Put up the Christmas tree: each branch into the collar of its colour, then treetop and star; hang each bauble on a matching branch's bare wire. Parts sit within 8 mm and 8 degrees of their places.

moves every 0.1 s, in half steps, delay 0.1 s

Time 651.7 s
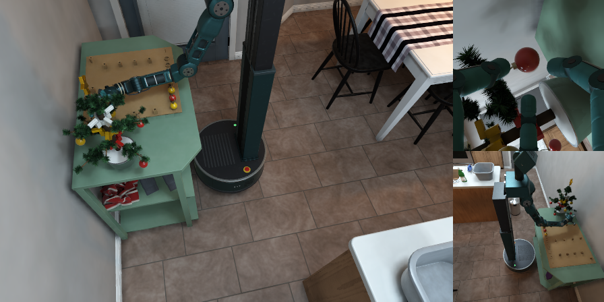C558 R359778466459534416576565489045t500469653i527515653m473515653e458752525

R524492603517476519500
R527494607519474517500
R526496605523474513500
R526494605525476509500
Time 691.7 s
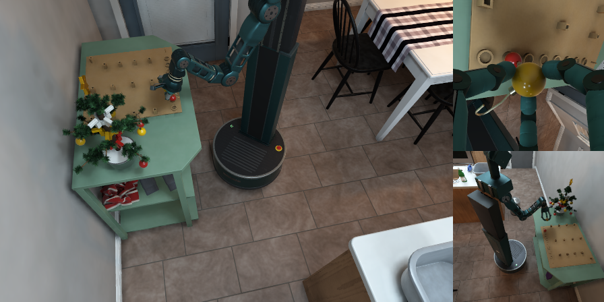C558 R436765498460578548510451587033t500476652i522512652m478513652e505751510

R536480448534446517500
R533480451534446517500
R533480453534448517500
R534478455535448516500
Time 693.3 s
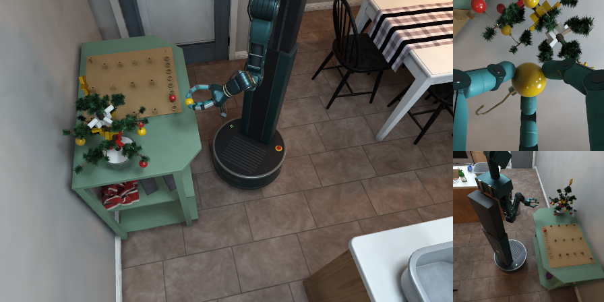C558 R469743459405514473497408462033t500476652i522512652m478513652e538760516

R550476465548458520500
R551476466547460521500
R552476468548460523500
R555476468549460524500
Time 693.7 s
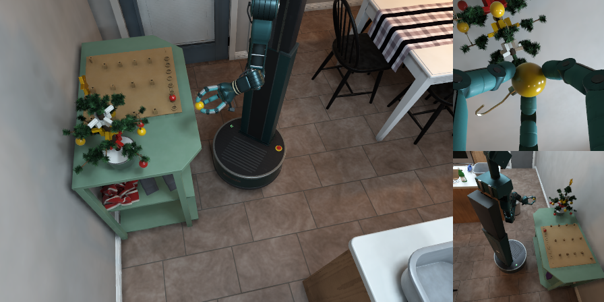C558 R480738451415514450527428435033t500476652i522512652m478513652e540760518

R557474469547462524500
R555476471544464524500
R550478473539468523500
R537484480531474520500
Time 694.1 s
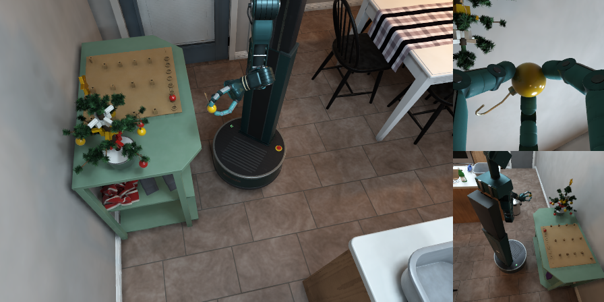C558 R493732444428520433557461428033t500476652i522512652m478513652e541760517

R521490487520484514500
R509496494510492507500
R503498497
hold
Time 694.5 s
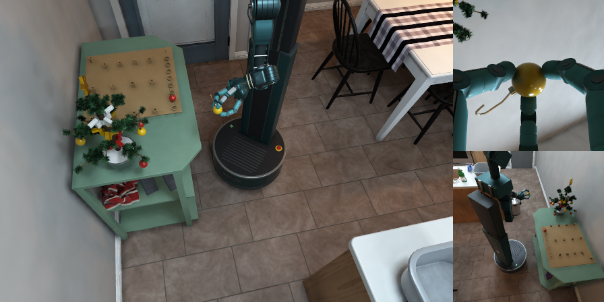C558 R497731441434523429567476430033t500476652i522512652m478513652e542760516

hold
B500500501
B504500506
B512500515
B521500526
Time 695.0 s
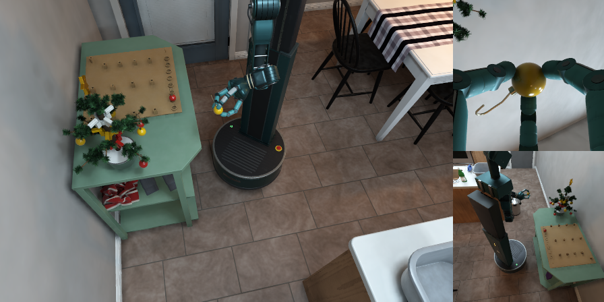C558 R498730440435523428568475431033t500476652i522512652m478513652e542760515

R499504493500500500500 B530501537
B538502547
B544502555
B549503560
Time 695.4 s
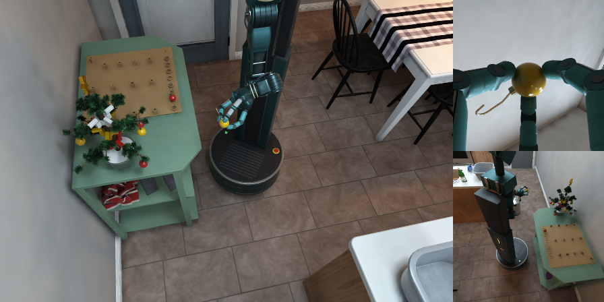C558 R505731421444523420576475440033t500476652i522512652m478513652e539760504

B555503567
B559504572
B562504576
R503500496 B563505578
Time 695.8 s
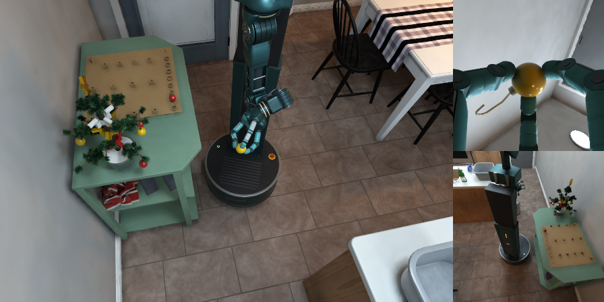C558 R522730392462523410587475457033t500476652i522512652m478513652e538760481

R504500498 B563505578
B563505577
B561505573
B557504569
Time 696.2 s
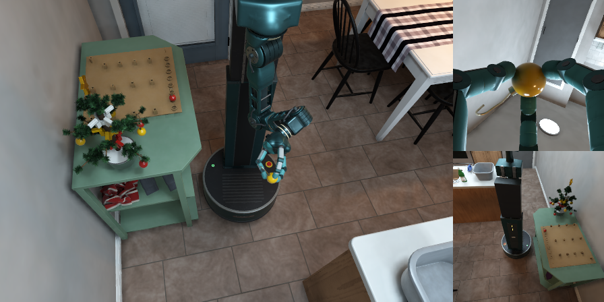C558 R548731364484523404594475479033t500476652i522512652m478513652e543760454

B553504564
B548503558
B541503550
B534502541
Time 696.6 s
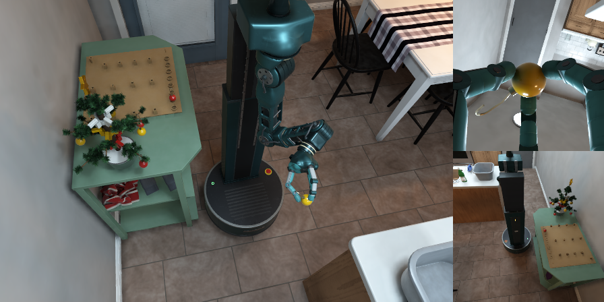C558 R574731346503523403597475497033t500476652i522512652m478513652e552760432

R498498504 B526502531
B518501520
B509501510
R496498504 B503501502
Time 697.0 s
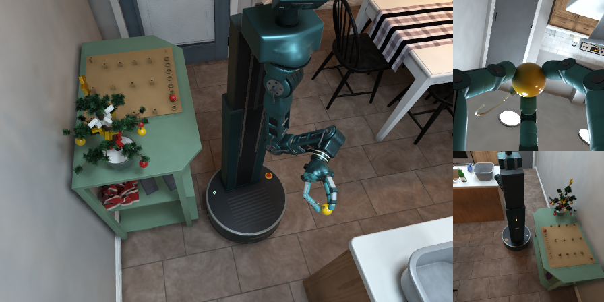C558 R587731339511523403597475506033t500476652i522512652m478513652e558760422

B501501494
B503501485
B506501475
R500502496 B508501466
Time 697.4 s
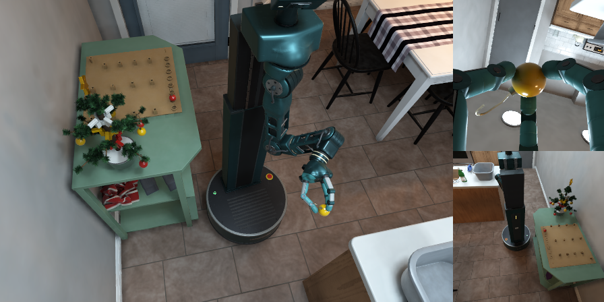C558 R583730338509523403597475503033t500476652i522512652m478513652e557760421

B510501456
R498500498 B511500448
B513500440
R498498500 B514500433
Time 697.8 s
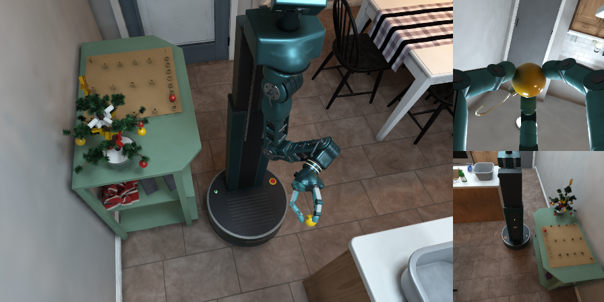C558 R570731328496523403596475490033t500476652i522512652m478513652e555760415

B515500427
B516500422
R498500500 B518499418
R498500500 B519499413
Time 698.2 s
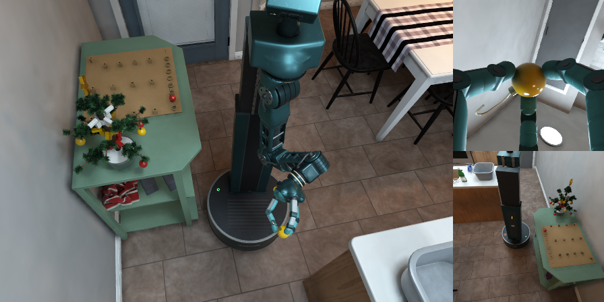C558 R547730319476523406592475471033t500476652i522512652m478513652e551760407

B518499412
B518499411
B519499412
B519499413
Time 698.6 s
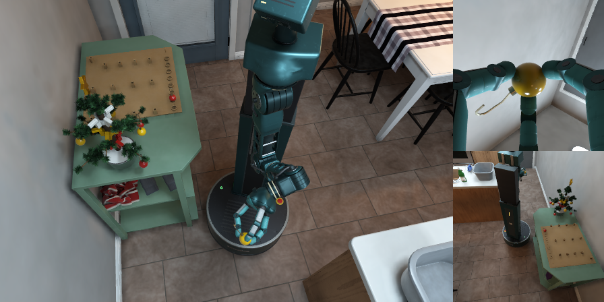C558 R517731314454523414582475449033t500476652i522512652m478513652e543760399

B518499415
B517499419
B516499424
B515499430
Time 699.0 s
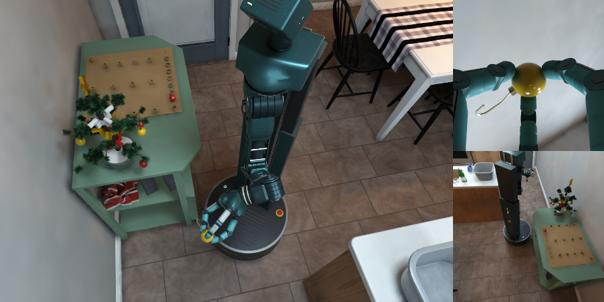C558 R489731316435523428568475431033t500476652i522512652m478513652e533760393

B513499437
B512499445
B510499453
B509499462
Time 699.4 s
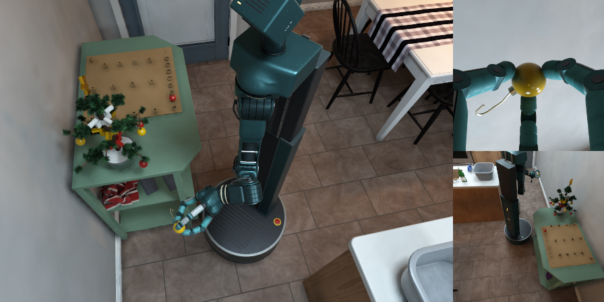C558 R468731323423523440555475420033t500476652i522512652m478513652e525760390

R503500500 B507500471
B505500480
B502500490
hold
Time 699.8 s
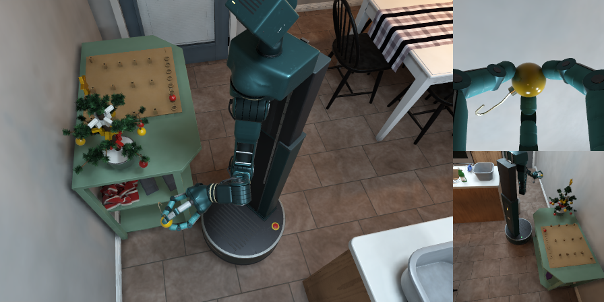C558 R459731327419523447548475416033t500476652i522512652m478513652e521760389

B500500500
B501500499
B502500497
B502500495
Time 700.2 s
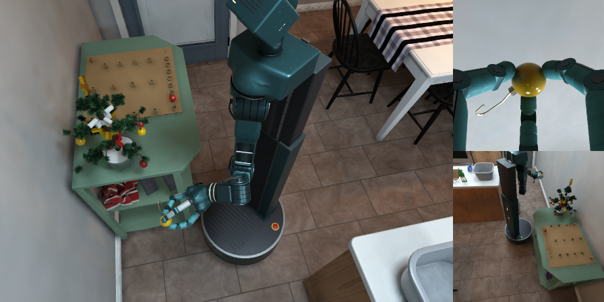C558 R459730327418523447548475416033t500476652i522512652m478513652e521760389

B501500492
B502500490
R502498501 B502500490
B503500489
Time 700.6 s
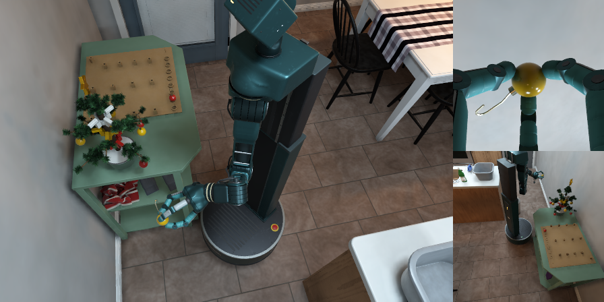C558 R456731328417523449546475415033t500476652i522512652m478513652e520760389

B503500487
B503500486
B503500485
B503500485
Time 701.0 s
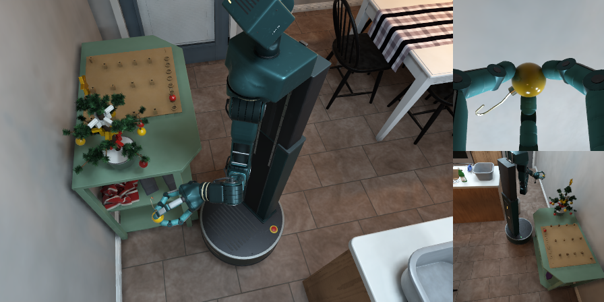C558 R452731330415523452542475413033t500476652i522512652m478513652e518760388

B503500484
B504500483
B504500483
B504500482
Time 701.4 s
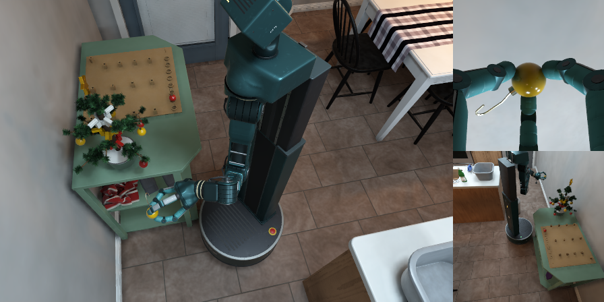C558 R447730334413523457538475411033t500476652i522512652m478513652e516760388

B504500482
B504500482
B504500483
B504500483
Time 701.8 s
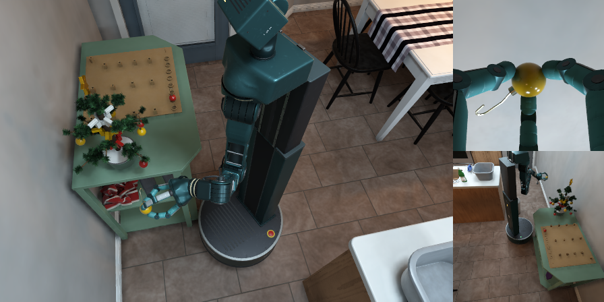C558 R442730338411523461533475409033t500476652i522512652m478513652e513760388

B504500483
B504500484
B504500484
B503500485
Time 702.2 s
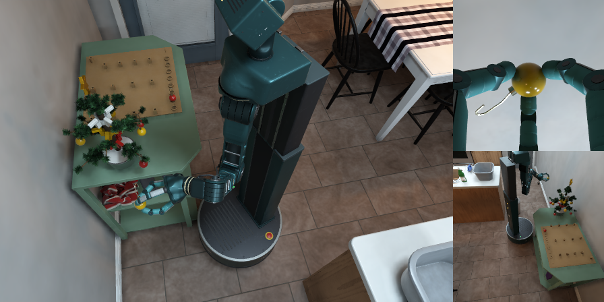C558 R437731341409523466528475407033t500476652i522512652m478513652e511760388

B503500486
B503500487
B503500488
B502500489
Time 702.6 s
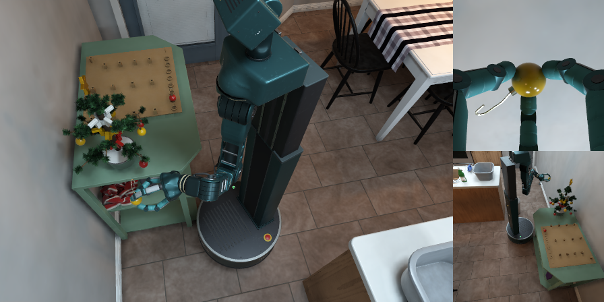C558 R433730345407523470524475406033t500476652i522512652m478513652e509760388

B502500490
B502500492
B502500493
B501500495
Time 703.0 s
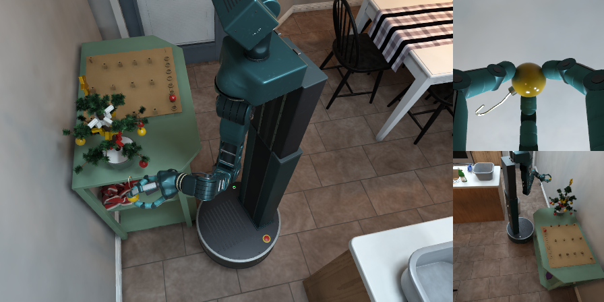C558 R430730347407523473522475406033t500476652i522512652m478513652e507760388

B501500496
B501500498
hold
hold
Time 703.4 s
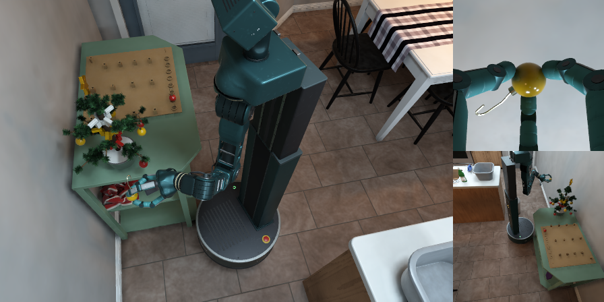C558 R429730348406523474521475405033t500476652i522512652m478513652e507760388

hold
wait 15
R500502500
R500508500e500508500
R500518500e500520500
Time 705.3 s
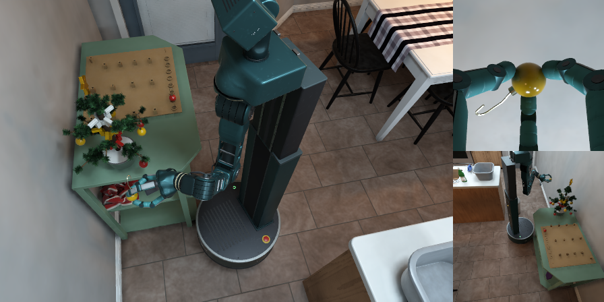C558 R429731348406523474521475405033t500476652i522512652m478513652e507760388

R500528500e499530498
R500538500e500538500
R500546500e501542504
R500552500e504542507
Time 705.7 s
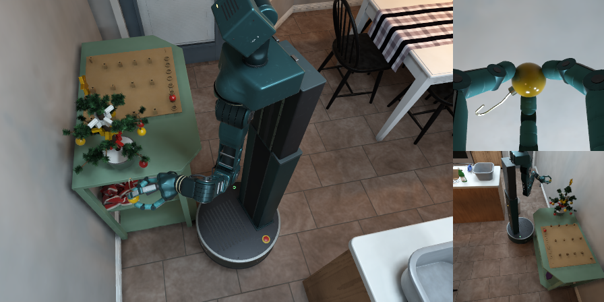C558 R429737348406523474521475405033t500476652i522512652m478513652e507766389

R500548500e502542507
R500542500e501540502
R500538500e499540498
R500538500e499542498
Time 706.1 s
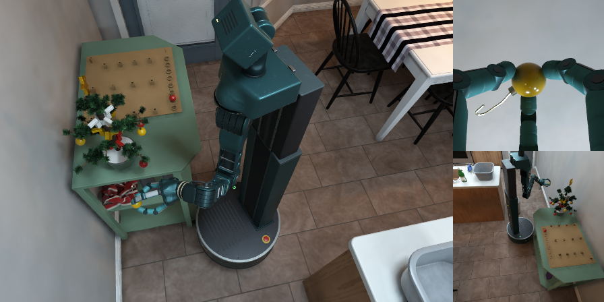C558 R429747348406523474521475405033t500476652i522512652m478513652e507775390

R500540500e500542500
R500538500e500540500
R500540500e500540500
R500540500e500540500
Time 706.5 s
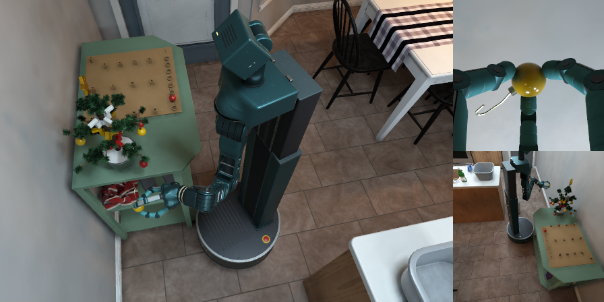C558 R429756348406523474521475405033t500476652i522512652m478513652e507784390

R500542500e500540500
R500542500e500540500
R500538500e500542498
R500536500e499540498
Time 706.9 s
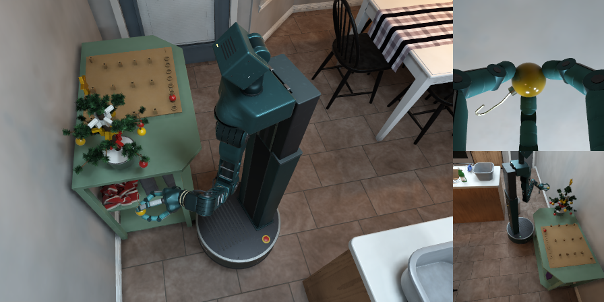C558 R429765348406523474521475405033t500476652i522512652m478513652e507793390

R500538502e500540500
R500542500e500540500
R500540500e500542500
R500540500e500542500
